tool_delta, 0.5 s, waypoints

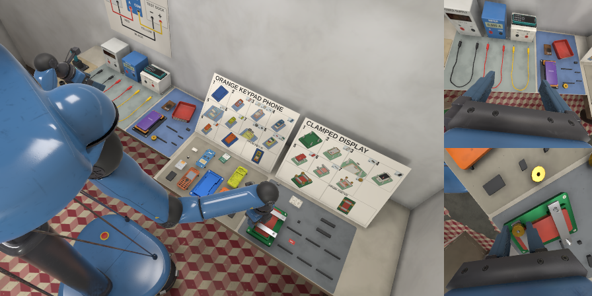R 208 1023 424, 0 100 0, 79 0 61, 35. L -487 850 958, 41 77 50, 78 0 -63, 94. Base. Camera 1879, 6 80 60, 100 -8 0

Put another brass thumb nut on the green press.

R510517475500500475500 L500500500 B500500500
